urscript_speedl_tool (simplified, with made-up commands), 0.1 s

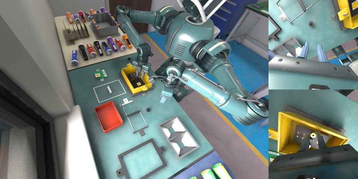R 74 638 595, -1 100 1, 87 1 -49, 26. L 183 555 364, 0 100 0, 32 1 95, 30. Base. Camera 690, 4 80 60, 100 -5 0

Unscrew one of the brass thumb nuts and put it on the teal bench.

right: speedl(in_tool([0.000, 0.000, 0.000, -0.02, 0.02, 1.89]), a=5)
right: rq_move(196)
left: speedl(in_tool([0.000, 0.000, 0.000, 0.00, 0.00, 0.00]), a=5)
left: rq_move(186)
set_base([0.000, 0.000, 0.00])
